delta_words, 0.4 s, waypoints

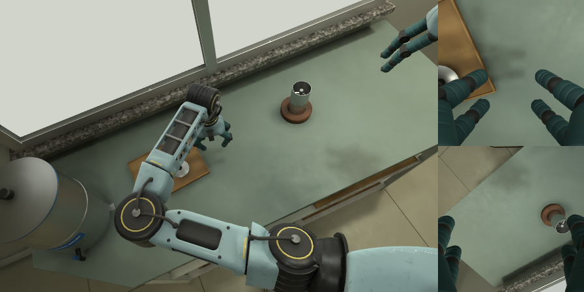R 357 444 381, 0 100 0, -97 0 23, 112, tips 19 -66 131, 19 66 131, -19 66 131, -19 -66 131. L -94 753 394, -1 100 1, 99 1 15, 47, tips 19 32 131, 19 -31 131, -19 -32 131, -19 31 131. Base. Camera 864, -9 89 44, 99 10 0

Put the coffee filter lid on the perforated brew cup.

R right 0 tipaway 0r500500500 L left 116 down 42 near 71 ccw 13 open 1t500500500i500500500m500500500r500500500 B500500500
